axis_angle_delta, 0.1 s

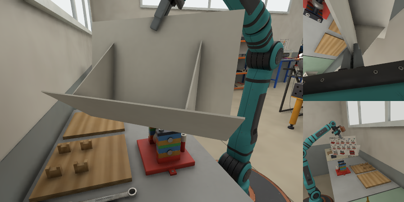R 539 110 1330, 45 -10 -89, 58 79 21, 3. Base. Camera 667 551 1282, -23 -91 -34, -97 25 -1

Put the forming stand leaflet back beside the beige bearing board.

position: 0.1 -6.8 0.0; rotation: 0.00 0.01 -1.00 8.5; gripper: 0.0
base: 0.0 0.0 0.0
